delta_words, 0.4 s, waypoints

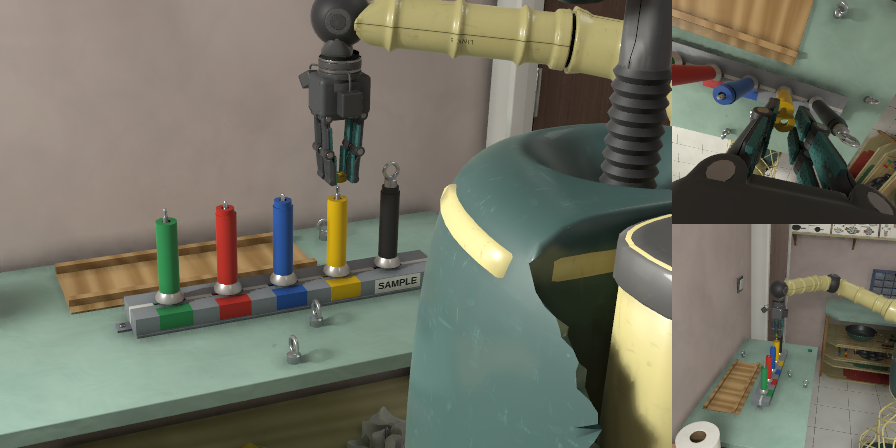R 14 499 1435, 0 100 0, 92 0 39, 23. Base. Camera 709, 1 38 92, 100 -2 0

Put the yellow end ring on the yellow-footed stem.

R down 18 ccw 1 close 23 B500500500
